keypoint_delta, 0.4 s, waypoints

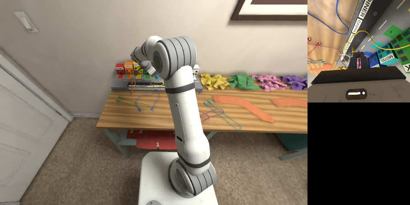R 16 459 650, 48 84 27, -48 -1 88, 10. Base. Camera 578, 0 76 65, 100 0 0

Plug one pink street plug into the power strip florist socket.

R500540501495500507505500489 B500500500
